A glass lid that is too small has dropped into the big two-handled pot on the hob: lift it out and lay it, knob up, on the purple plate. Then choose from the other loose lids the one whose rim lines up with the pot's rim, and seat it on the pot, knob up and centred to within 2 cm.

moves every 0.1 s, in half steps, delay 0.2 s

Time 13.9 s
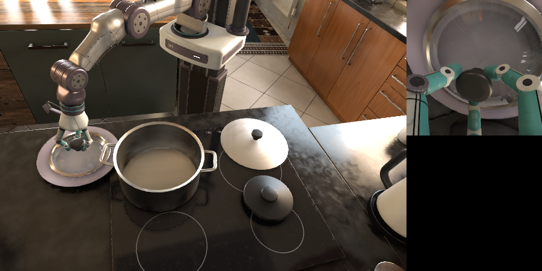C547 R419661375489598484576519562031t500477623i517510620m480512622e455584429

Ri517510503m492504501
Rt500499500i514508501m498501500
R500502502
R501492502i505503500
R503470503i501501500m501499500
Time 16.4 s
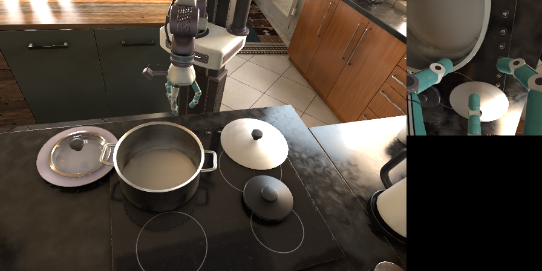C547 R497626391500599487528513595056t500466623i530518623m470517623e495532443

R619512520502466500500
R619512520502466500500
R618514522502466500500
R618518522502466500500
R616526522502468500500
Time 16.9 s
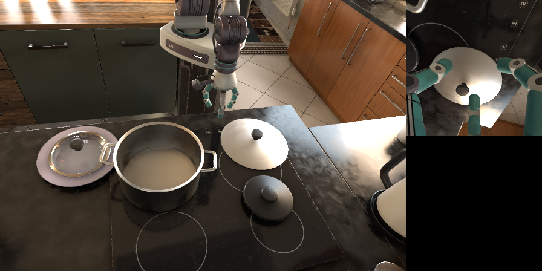C547 R527630396503599489498511599056t500466623i530518623m470517623e510534443

R612536521502470500500
R602548520502474500500
R586558518500478500500
R565560513500484500500
R539550508500490500500
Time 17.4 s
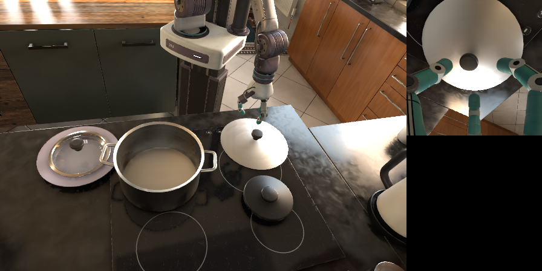C547 R555640401504600493471508596056t500466623i530518623m470517623e527542441

R517536504
R505518503
hold
hold
hold
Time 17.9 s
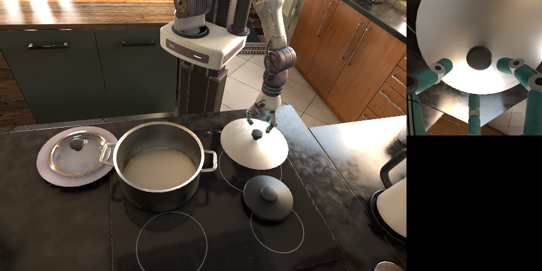C547 R563649402505600494466508594056t500466623i530518623m470517623e534551439

hold
hold
R496498499
R494500499
R496500499
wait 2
R496516501500498500500
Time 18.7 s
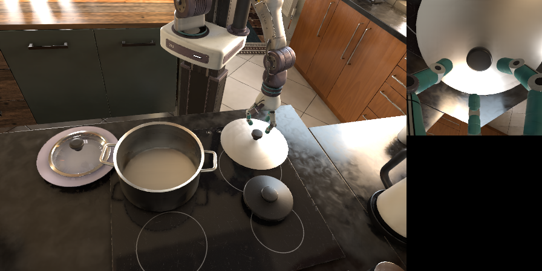C547 R563649402505600493466508594056t500466623i530518623m470517623e534551439

R493536502
R493550502
R496554501
R498546501
R498530501
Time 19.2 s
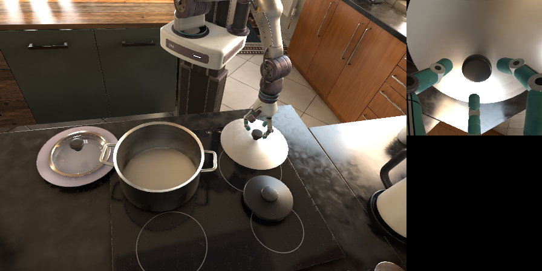C547 R562658402505600494465507593056t500466623i530518623m470517623e535555437

R498514501
hold
hold
hold
Rt500511500i490494500m510494500
hold
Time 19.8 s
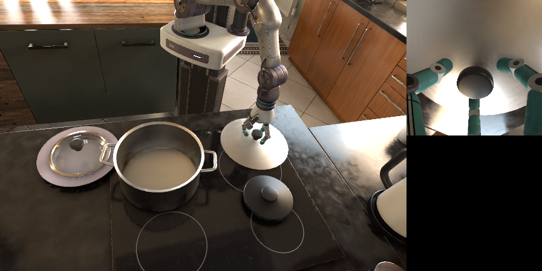C547 R562663402505600494465508593056t500466623i530518623m470517623e537561435

Rt500512500i490494500m510494500
Rt500511500i490494500m510494500
Rt500502499i497498499m503498499
Rt500504498i494496497m507496497
Rt500505497i492495495m509495495
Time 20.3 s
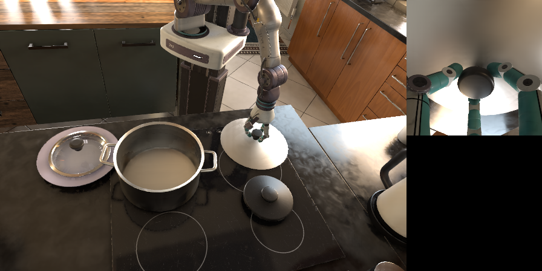C547 R562663402505600494465508593031t500479624i519511624m480511624e537561435

Rt500506497
R497486503t500508497i491495496m510494496
R494468507m508495497
R483444518
R467424533500502500500
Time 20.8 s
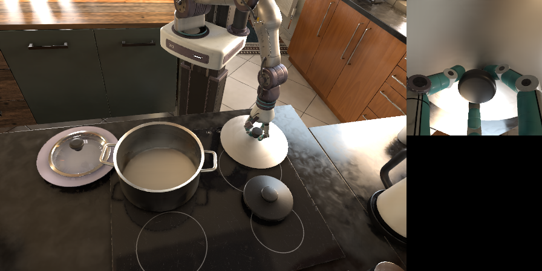C547 R562662402505600494465508593022t500482621i516509621m485509621e537560435

R451410539502506500500i494496498
R439408536502508500500
R429414519502514500500t500501500
R421424494502520500500m506497497
R414434472502526500500
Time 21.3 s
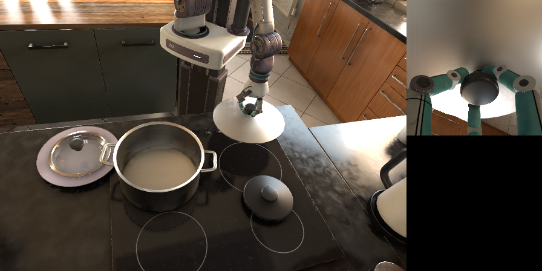C547 R551641410505600493469508595018t500486620i514508621m486508621e528541443

R413444453502530500500
R414450443502530500500
R414456434500530500500
R412460432500530500500
R413466430500528500500
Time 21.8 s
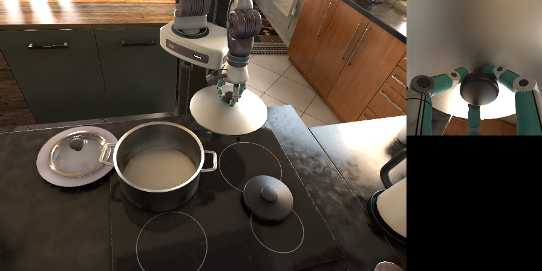C547 R530626400502600493493507599018t500486621i515508621m486508621e514532446

R413470428500526500500
R413474428500526500500m506497497
R411478428498524500500m506497497
R411484428498524500500i493496496m506497497
R411498428498522500500m506497497
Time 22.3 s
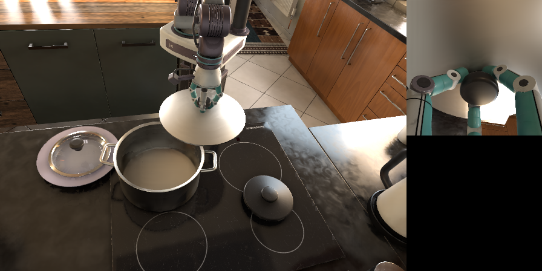C547 R508619381501600493518507598018t500486621i515508621m486508621e503537439

R413514428498520500500m506497497
R423532439498516500500i494496497m506497497
R436550453498514500500m506497497
R456552470498510500500m506498497
R475544485m506498497
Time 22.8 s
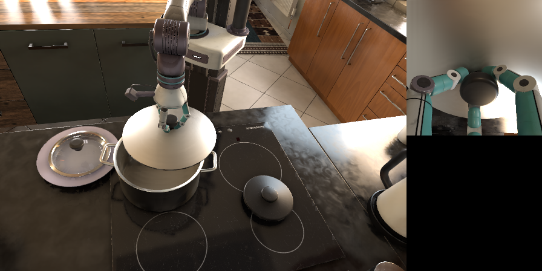C547 R488623362499600493534507594018t500486621i514508621m486508621e492554425

R489528495m506498497
Rm507498497
Rm507498497
Rm507498497
Rm506498497
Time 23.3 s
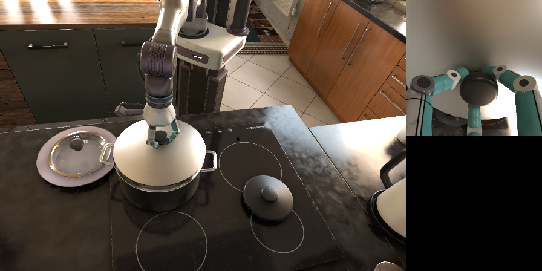C547 R483632359499600492537507593018t500486621i514508621m486508621e489565420

Rm506498498
Rm506498498
R500496508m506498498
Rm507498497
Rm507498497
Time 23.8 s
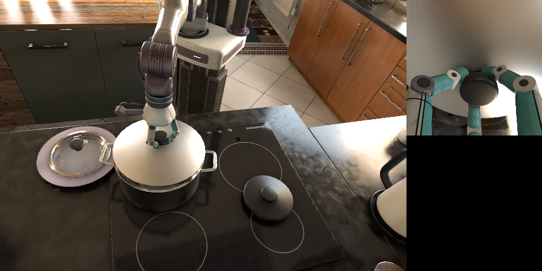C547 R483632359499600492537507592018t500486621i514508621m486508621e489565420

Rm507498497
Rm507498497
R499498504m507498497
R499502504m507498497
R497506503500502500500m507498497
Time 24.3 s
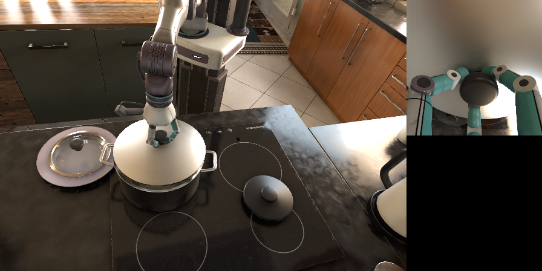C547 R483631359499600492537508592018t500486621i514508621m486508621e489564421

R497506503m507498497
R498506501i493497497m507498497
R500506502m507498497
R499506504i493497497m507498497
R499504504i493497497m507498497
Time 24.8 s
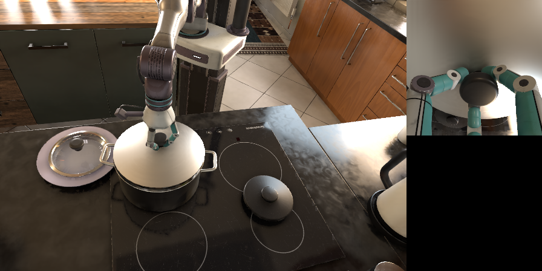C547 R483634359499600492538507592018t500486621i514508621m486508621e489566420

R499504504m507498497
R499504504m507498497
R499504504m507498497
R499496504m507498497
Ri494497498m507498497
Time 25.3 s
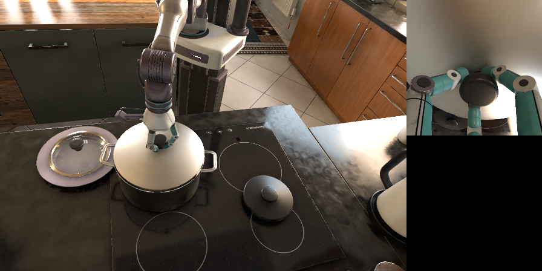C547 R483635359499600492538508592018t500486621i514508621m486508621e489567420

Rm507498497
Rm507498497
Ri494497497m507498497
Ri494497497m507498497
R501500504t500501500i496498499m505499499
Rt500501500i499500500m501500500
Rt500498500i502501500m498501500
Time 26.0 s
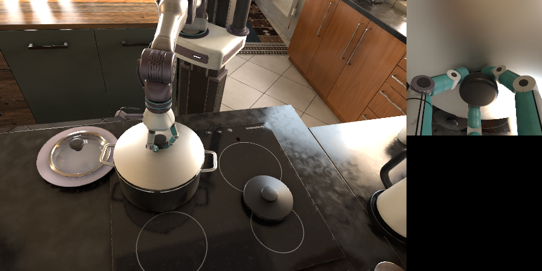C547 R483635359499600492538507592018t500486621i514508621m486508621e489567420

R500500502t500496500i503502500m497502500
Rt500490501i508504501m492504501
Rt500482502i518510502m482510501
Rt500484502i521512502m480512501
Rt500489501i521512501m481511500
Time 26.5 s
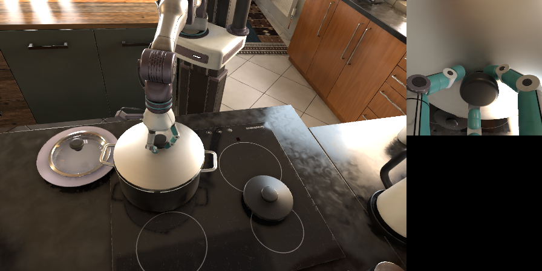C547 R483635359499600492538507592029t500479622i518510621m482510622e489567420

Rt500495500i517510500m494503500
Rt500497500i513507500m501499501
R499494504m504497501
R499478504i503502501
R499454504i494497501
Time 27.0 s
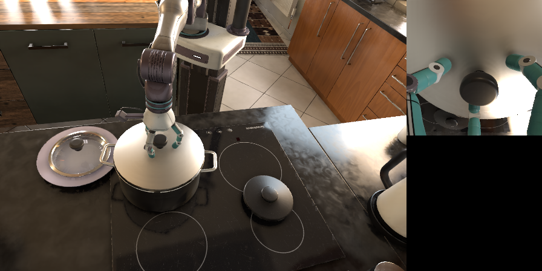C547 R483635359499600493538507592068t500464623i540523622m466520623e489567420

R500428508i490494501
R501414521
R503414544i494496500
R505426561
R507444570
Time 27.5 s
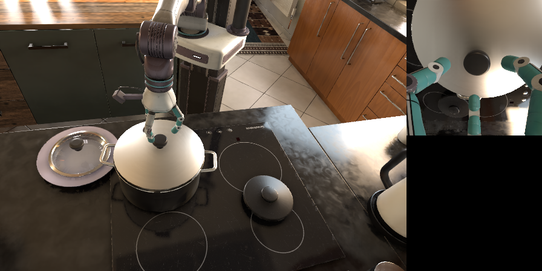C547 R483620361499600492538508592062t500463623i534520623m468518623e489560422

R506462564
R504478549
R503488530
R500494515
hold
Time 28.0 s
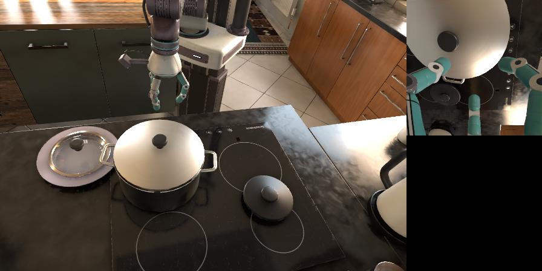C547 R485608375499600492538508592061t500463623i532519623m468518623e491539436

hold
hold
hold
hold
hold
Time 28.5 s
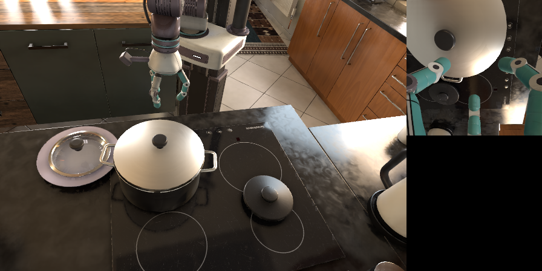C547 R485608376499600492538507592061t500463623i532519623m468518623e491538437

hold
hold
hold
hold
hold
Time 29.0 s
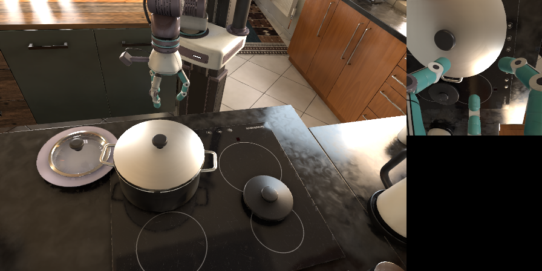C547 R485608376499600492538507592061t500463623i532519623m468518623e491538437

done
